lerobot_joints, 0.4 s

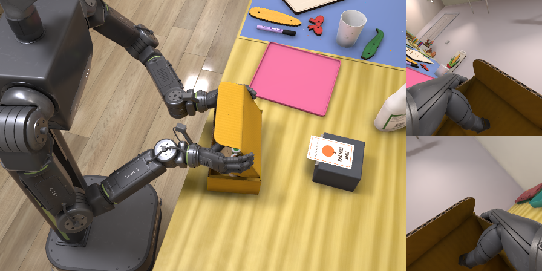R joints 4 10 -32 109 -72 -40 153, 550 -74 168, 85 52 0, 50 -83 25, 62, tips 12 3 105, 18 78 105, 3 76 105, -10 80 102, -22 76 91. L joints 24 29 -59 109 118 65 -14, 551 75 166, 86 -52 0, -50 -83 -25, 62, tips 13 -3 104, 18 -79 105, 3 -76 105, -10 -79 102, -22 -77 91. Torso joints 783. Base. Camera 508 -674 1091, -6 56 -82, 100 10 0
{"right_j1.pos": 3.8, "right_j2.pos": 10.4, "right_j3.pos": -32.5, "right_j4.pos": 109.5, "right_j5.pos": -72.2, "right_j6.pos": -40.3, "right_j7.pos": 152.5, "right_grip.pos": 77, "right_thumb_x.pos": 12.4, "right_thumb_y.pos": 2.5, "right_thumb_z.pos": 104.5, "right_index_x.pos": 17.8, "right_index_y.pos": 78.0, "right_index_z.pos": 104.9, "right_middle_x.pos": 3.2, "right_middle_y.pos": 76.5, "right_middle_z.pos": 105.3, "right_ring_x.pos": -9.7, "right_ring_y.pos": 79.5, "right_ring_z.pos": 102.1, "right_little_x.pos": -22.4, "right_little_y.pos": 76.3, "right_little_z.pos": 91.2, "left_j1.pos": 23.5, "left_j2.pos": 28.6, "left_j3.pos": -59.3, "left_j4.pos": 108.9, "left_j5.pos": 117.7, "left_j6.pos": 65.4, "left_j7.pos": -13.9, "left_grip.pos": 77, "left_thumb_x.pos": 12.7, "left_thumb_y.pos": -2.9, "left_thumb_z.pos": 104.2, "left_index_x.pos": 18.5, "left_index_y.pos": -78.8, "left_index_z.pos": 104.8, "left_middle_x.pos": 3.0, "left_middle_y.pos": -76.3, "left_middle_z.pos": 105.0, "left_ring_x.pos": -9.9, "left_ring_y.pos": -78.8, "left_ring_z.pos": 102.0, "left_little_x.pos": -22.3, "left_little_y.pos": -77.3, "left_little_z.pos": 90.8, "t1.pos": 782.7, "forward.pos": 0.0, "left.pos": 0.0, "turn_left.pos": 0.0}

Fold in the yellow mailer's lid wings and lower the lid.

{"right_j1.pos": 1.8, "right_j2.pos": 18.4, "right_j3.pos": -34.2, "right_j4.pos": 111.9, "right_j5.pos": -68.3, "right_j6.pos": -33.7, "right_j7.pos": 148.5, "right_grip.pos": 83, "right_thumb_x.pos": 12.4, "right_thumb_y.pos": -0.5, "right_thumb_z.pos": 104.5, "right_index_x.pos": 16.8, "right_index_y.pos": 77.0, "right_index_z.pos": 105.9, "right_middle_x.pos": 3.2, "right_middle_y.pos": 79.5, "right_middle_z.pos": 105.3, "right_ring_x.pos": -10.7, "right_ring_y.pos": 81.5, "right_ring_z.pos": 102.1, "right_little_x.pos": -23.4, "right_little_y.pos": 81.3, "right_little_z.pos": 89.2, "left_j1.pos": 22.9, "left_j2.pos": 35.1, "left_j3.pos": -62.8, "left_j4.pos": 111.4, "left_j5.pos": 117.6, "left_j6.pos": 58.3, "left_j7.pos": -16.0, "left_grip.pos": 83, "left_thumb_x.pos": 12.6, "left_thumb_y.pos": 1.1, "left_thumb_z.pos": 104.2, "left_index_x.pos": 16.3, "left_index_y.pos": -76.8, "left_index_z.pos": 105.8, "left_middle_x.pos": 3.0, "left_middle_y.pos": -80.1, "left_middle_z.pos": 105.0, "left_ring_x.pos": -10.3, "left_ring_y.pos": -81.3, "left_ring_z.pos": 102.0, "left_little_x.pos": -22.7, "left_little_y.pos": -80.3, "left_little_z.pos": 89.8, "t1.pos": 782.2, "forward.pos": -0.2, "left.pos": 0.0, "turn_left.pos": 0.0}
